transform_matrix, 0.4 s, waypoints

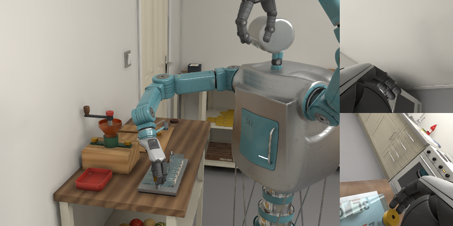R 531 -48 907, 0 0 -100, 12 99 0, 35, tips 15 21 124, 24 71 125, 6 72 125. L 451 300 1406, 0 0 -100, -100 0 0, 45, tips 15 -17 124, 21 -77 125, 4 -77 125. Base. Camera 985 899 1471, -45 -84 -30, -89 47 1
right matrix: -0.992 0.123 -0.001 0.531 0.123 0.992 0.002 -0.048 0.001 0.001 -1.000 0.907; gripper: 0.035; thumb: 0.015 0.021 0.124; index: 0.024 0.071 0.125; middle: 0.006 0.072 0.125
left matrix: 0.001 -1.000 0.000 0.451 -1.000 -0.001 0.000 0.300 0.000 0.000 -1.000 1.406; gripper: 0.045; thumb: 0.015 -0.017 0.124; index: 0.021 -0.077 0.125; middle: 0.004 -0.077 0.125
base: 0.000 0.000 0.000

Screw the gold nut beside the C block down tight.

right matrix: -0.773 -0.635 0.006 0.531 -0.635 0.773 -0.003 -0.047 -0.003 -0.006 -1.000 0.906; gripper: 0.026; thumb: 0.015 0.026 0.124; index: 0.024 0.066 0.125; middle: 0.006 0.067 0.125
left matrix: 0.001 -1.000 0.001 0.451 -1.000 -0.001 0.000 0.300 0.000 -0.001 -1.000 1.406; index: 0.021 -0.076 0.125
